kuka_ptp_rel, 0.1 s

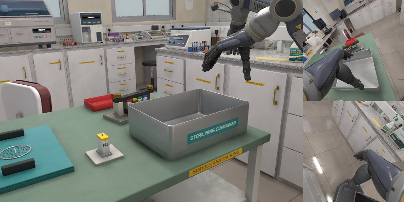R joints -68 73 77 110 -102 -86 61, 406 -225 202, 14 9 -99, -17 -98 -11, 96, tips 15 -12 123, 21 106 124, 4 106 125, -13 107 122, -28 104 102. L joints 42 20 -25 124 44 -100 -10, 425 188 197, 9 -24 -97, -91 37 -18, 96, tips 15 12 123, 21 -106 124, 4 -106 125, -13 -107 122, -28 -104 102. Torso joints 674. Base. Camera 448 975 347, 25 -92 -30, -97 -25 -3

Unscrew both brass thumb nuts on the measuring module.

R: PTP_REL {A1 -0.17, A2 -0.01, A3 -0.05, A4 0.03, A5 -0.09, A6 -0.07, A7 0.12}
L: PTP_REL {A1 0.13, A2 -0.05, A3 0.10, A4 0.01, A5 0.14, A6 -0.05, A7 -0.14}
SET_base({forward 21.5, left -19.6, turn_left 1.27})
